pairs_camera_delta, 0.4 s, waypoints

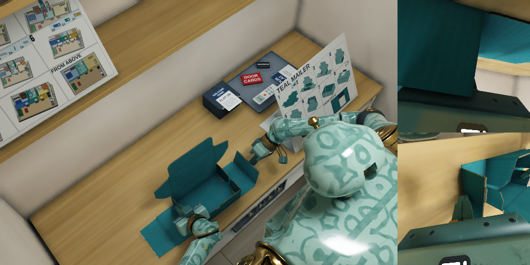R 193 130 1517, -51 69 51, -59 16 -79, 0. L -69 270 1412, -47 -22 85, -80 52 -31, 2. Base. Camera 1365, -5 -56 -83

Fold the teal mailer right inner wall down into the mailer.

R: position x=-13 y=+0 z=-17 rotation rx=+1.1 ry=-4.3 rz=+1.8 grip=+4 | L: position x=+1 y=+7 z=+11 rotation rx=-0.3 ry=+0.8 rz=+0.4 grip=-2 | base forward=+0 left=+0 turn_left=+0.0
